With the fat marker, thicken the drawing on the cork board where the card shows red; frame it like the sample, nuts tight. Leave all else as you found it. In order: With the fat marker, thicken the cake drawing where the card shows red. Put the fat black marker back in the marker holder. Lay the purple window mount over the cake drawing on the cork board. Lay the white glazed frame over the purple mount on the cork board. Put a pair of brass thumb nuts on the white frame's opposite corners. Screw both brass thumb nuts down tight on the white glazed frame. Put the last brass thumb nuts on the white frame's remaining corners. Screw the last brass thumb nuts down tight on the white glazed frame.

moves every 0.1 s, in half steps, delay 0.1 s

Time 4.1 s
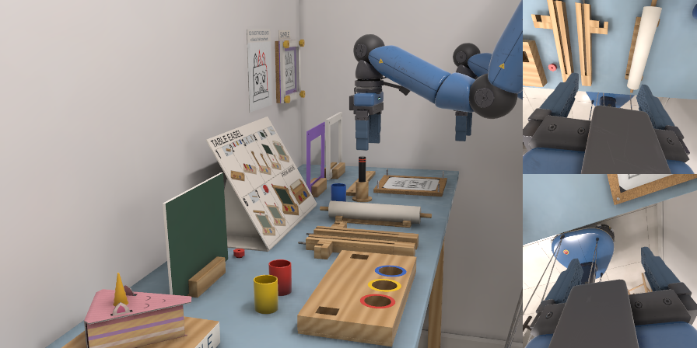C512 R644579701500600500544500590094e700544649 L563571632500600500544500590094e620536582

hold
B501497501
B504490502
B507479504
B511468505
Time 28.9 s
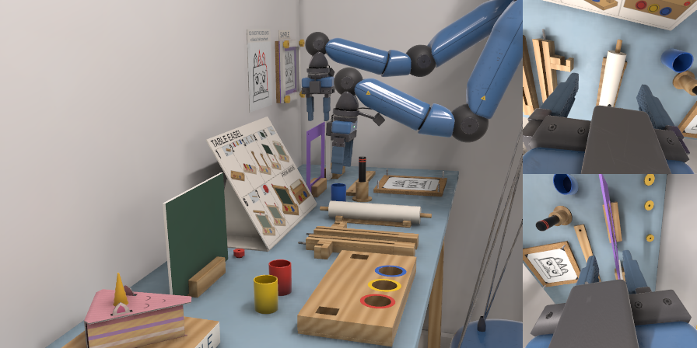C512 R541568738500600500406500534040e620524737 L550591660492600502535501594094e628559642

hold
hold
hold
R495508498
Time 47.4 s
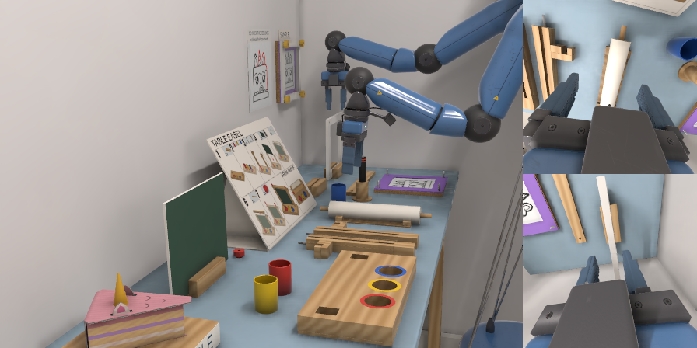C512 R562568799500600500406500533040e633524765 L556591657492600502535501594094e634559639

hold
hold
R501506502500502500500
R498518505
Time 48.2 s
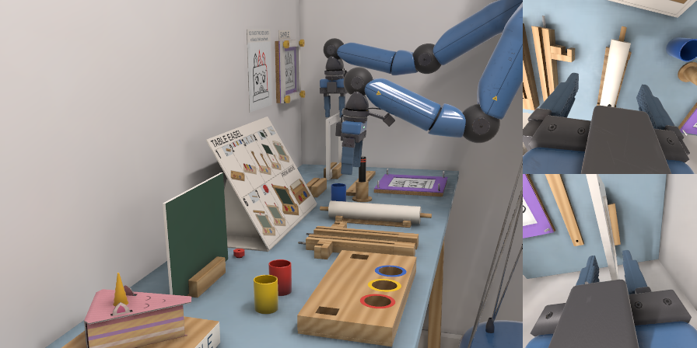C512 R562575800500600500406500534040e634524765 L555591657492600502535501594094e634559639

R502508499
hold
R500500500
R500500500500500500460
R500500500
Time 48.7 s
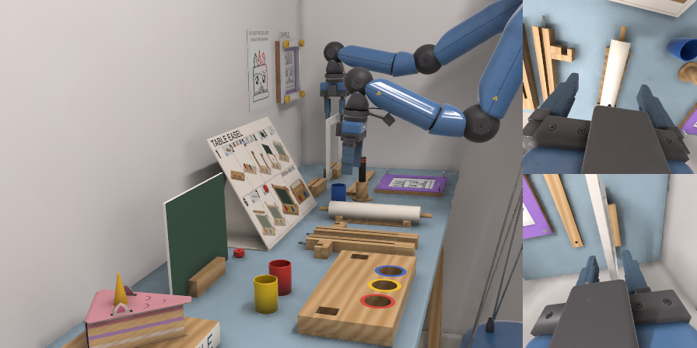C512 R562577800500600500406500534040e634524765 L556591657492600502535501594094e634559639

hold
hold
hold
hold
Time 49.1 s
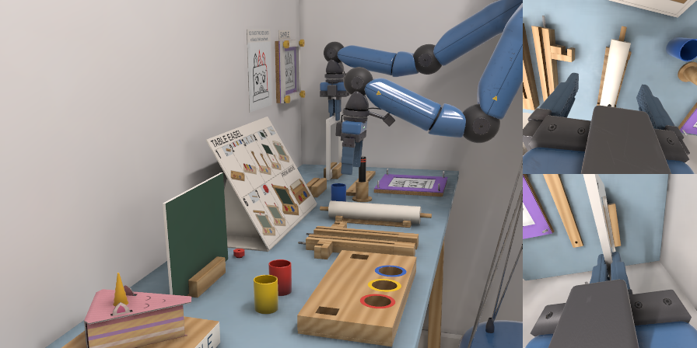C512 R562577800500600500406500534009e634524765 L556591657492600502535501594094e634559639

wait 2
R500480500
R500460500
R502450499
R504450498501500502500
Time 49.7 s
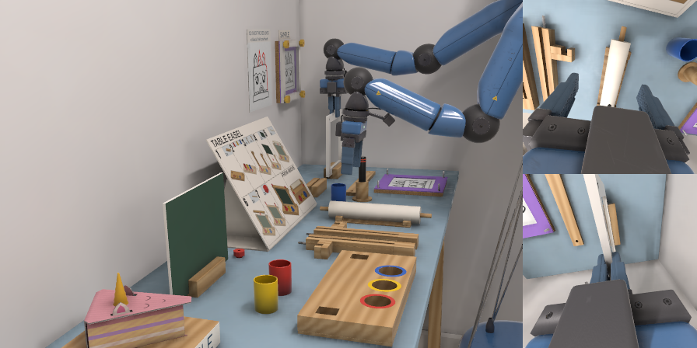C512 R562573800500600500406500534009e633524766 L555591657492600502535501594094e634559639

R507462497503500510500
R513476496505500515500
R517490494506500517500
R515494495505500515500
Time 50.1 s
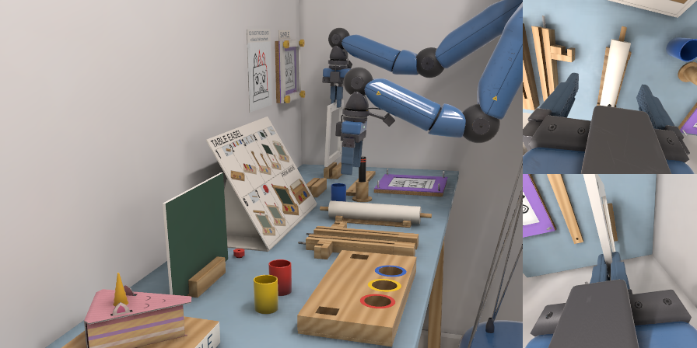C512 R564564799492600503406491534009e638531764 L556591657492600502535501594094e634559639

R510498497
R504498498501500502500
hold
hold
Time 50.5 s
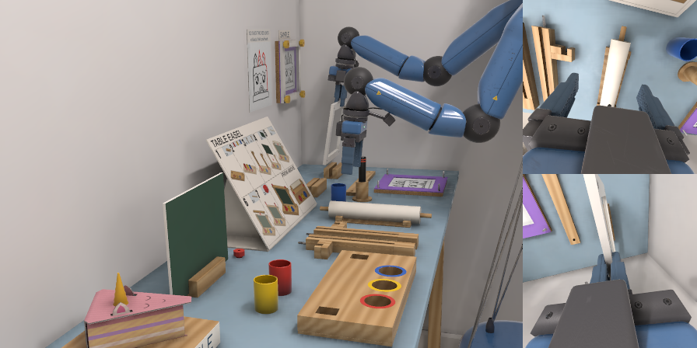C512 R565564798486599505407485534009e641534763 L556591657492600502535501594094e634559639

B499500500
B490500500
B475500500
R505494497501500502500 B461500500
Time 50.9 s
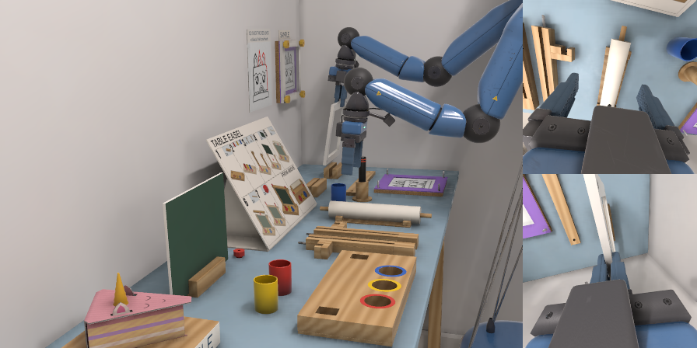C512 R566565798487599505407486534009e642534762 L556591657493600501535501594094e635559639

B454500500
B456500501
B466500501
B484500500
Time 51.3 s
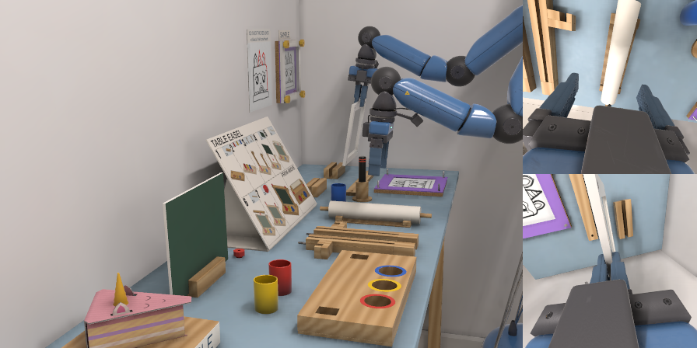C512 R587563790485599505407484534009e663534754 L578590649492600502534501594094e656559631

hold
hold
hold
hold
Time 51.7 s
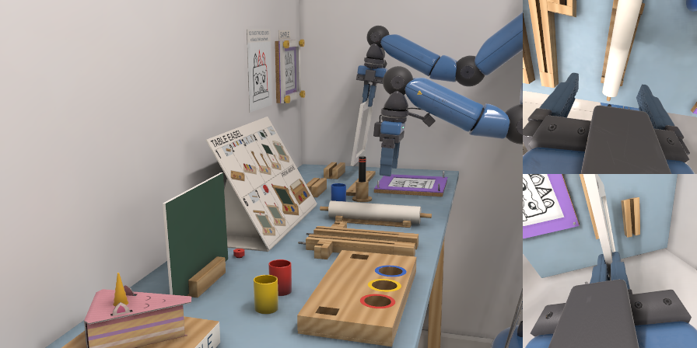C512 R586565790487599505407486534009e663534755 L577592649493600501535501594094e656559631

hold
hold
hold
hold
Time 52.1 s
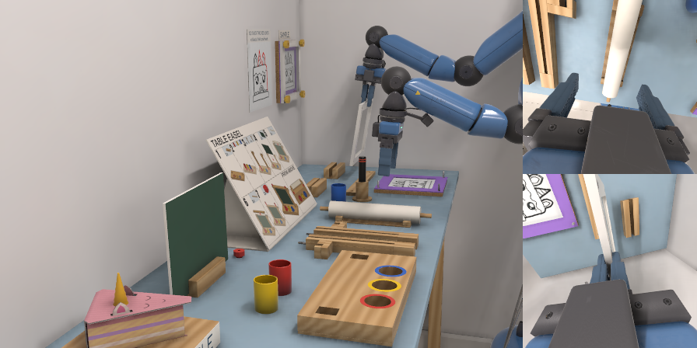C512 R588563790486599505407485534009e663534754 L579590648492600502535501594094e656559631

hold
R504508489506504508500
R512512474513510518500
R519520462517514525500
